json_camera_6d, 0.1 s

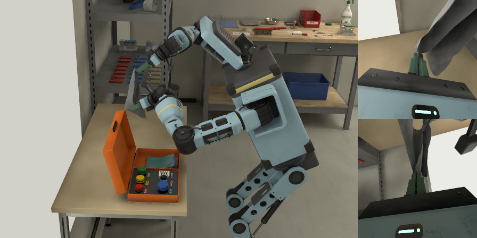R -193 -241 2268, -79 53 31, -5 45 -89, 2. L -222 -56 2293, -76 30 58, 50 -30 81, 2. Base. Camera 1052, 3 -91 -41
{"right": {"position": [-0.193, -0.241, 2.268], "rotation": [0.613, 0.720, 0.325, -0.050, 0.446, -0.894], "gripper": 0.002}, "left": {"position": [-0.222, -0.056, 2.293], "rotation": [-0.415, -0.906, -0.079, 0.500, -0.300, 0.812], "gripper": 0.002}, "base": [0.000, 0.000, 0.000]}

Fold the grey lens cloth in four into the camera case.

{"right": {"position": [-0.188, -0.242, 2.273], "rotation": [0.618, 0.688, 0.380, 0.028, 0.464, -0.886], "gripper": 0.002}, "left": {"position": [-0.221, -0.058, 2.282], "rotation": [-0.396, -0.918, -0.023, 0.566, -0.264, 0.781], "gripper": 0.001}, "base": [0.000, 0.000, 0.000]}
